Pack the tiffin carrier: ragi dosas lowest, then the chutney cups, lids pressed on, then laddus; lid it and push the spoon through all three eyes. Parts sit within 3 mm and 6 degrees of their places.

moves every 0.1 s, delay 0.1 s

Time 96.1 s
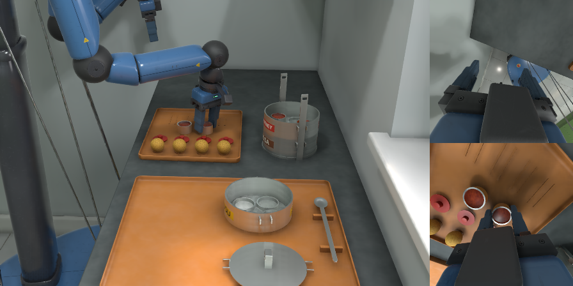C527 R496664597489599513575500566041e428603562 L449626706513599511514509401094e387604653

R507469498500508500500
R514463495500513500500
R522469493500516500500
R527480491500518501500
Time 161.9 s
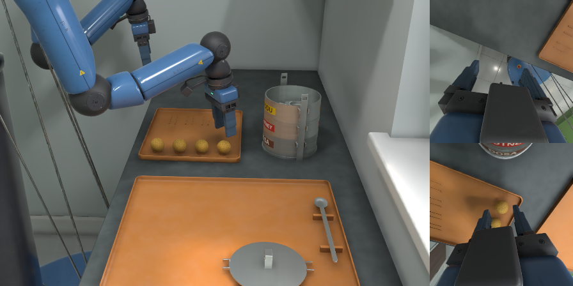C527 R510652565512599506545500411050e432610527 L448634665513598511513509401094e385612613

hold
hold
hold
R500506500
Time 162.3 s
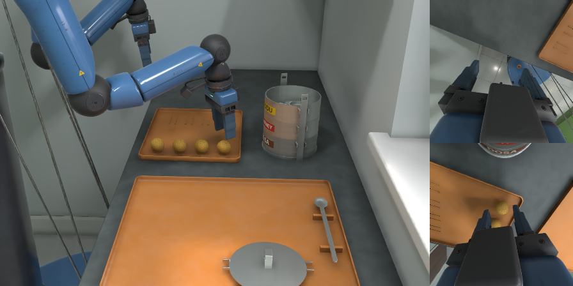C527 R510653565512599506545500411050e432610526 L448635665513599511513509401094e385612613

R500513500
R499520500
R499524500
R500520500
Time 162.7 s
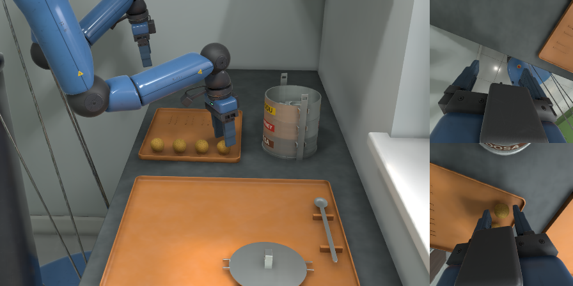C527 R510659565512599506545500411050e432610526 L448635665513599511513509401094e385612613

R500512500
R500506500
R499502500
hold
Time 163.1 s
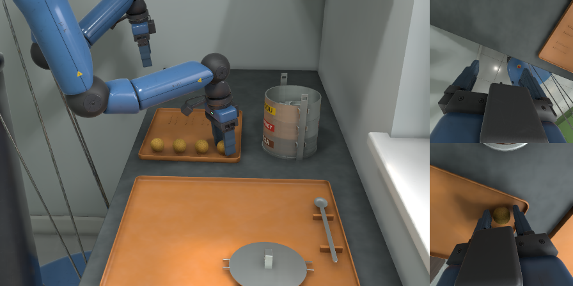C527 R510665565512599506545500411050e431611526 L448634665513599511513509401094e385612613

R500499500500500500484
hold
hold
hold
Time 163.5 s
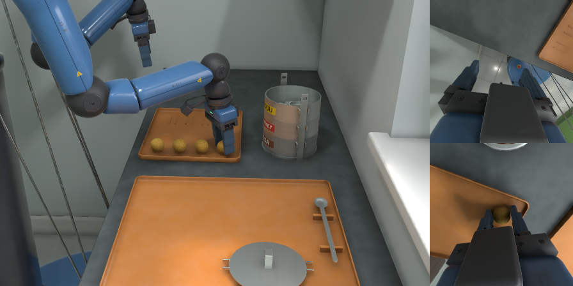C527 R510664565512599506545500411036e431611526 L448634665513599511513509401094e385612613

hold
hold
R500492500
R501482501500502500500
R505469502500507500500
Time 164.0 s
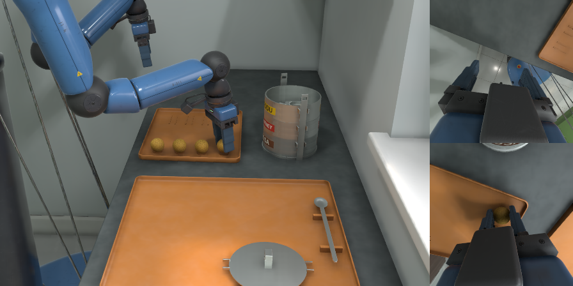C527 R510663565512599506545500411036e431611526 L448635665513599511513509401094e385612613

R509459503500511500500
R512455505500515500500
R514456506500517500500
R515457506501517499500
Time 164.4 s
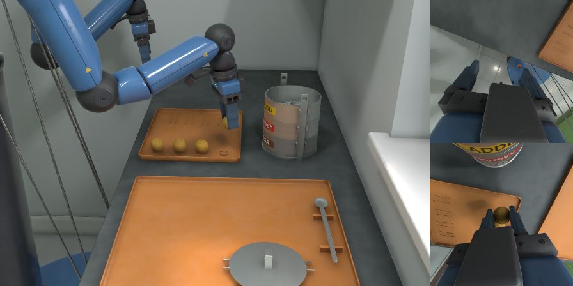C527 R514644566514599504527500404036e436609529 L448634665513598511513509401094e385612613

R515458505501517498500
R517462505501517497500
R521467505502517497500
R529479504501517500500
